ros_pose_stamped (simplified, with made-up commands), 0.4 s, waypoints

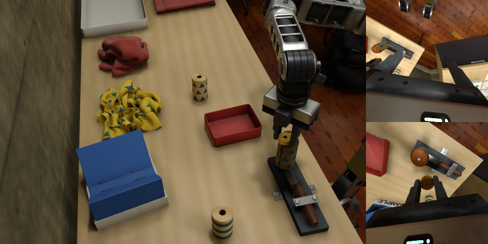R 469 -92 179, 0 0 -100, -39 92 0, 30. L 306 153 352, 0 0 -100, 0 100 0, 110. Base. Camera 917 348 846, -28 -65 -71, -88 46 -7
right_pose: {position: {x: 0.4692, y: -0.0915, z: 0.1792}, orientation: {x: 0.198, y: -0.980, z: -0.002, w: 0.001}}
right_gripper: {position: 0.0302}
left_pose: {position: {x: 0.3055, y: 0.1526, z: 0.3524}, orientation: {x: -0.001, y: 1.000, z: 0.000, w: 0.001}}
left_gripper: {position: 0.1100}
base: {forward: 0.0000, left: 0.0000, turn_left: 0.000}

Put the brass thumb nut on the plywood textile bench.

right_pose: {position: {x: 0.5310, y: -0.0540, z: 0.1212}, orientation: {x: -0.031, y: -1.000, z: -0.002, w: -0.001}}
right_gripper: {position: 0.0005}
left_pose: {position: {x: 0.3054, y: 0.1534, z: 0.3528}, orientation: {x: -0.001, y: 1.000, z: -0.001, w: 0.000}}
base: {forward: -0.0002, left: 0.0000, turn_left: 0.000}
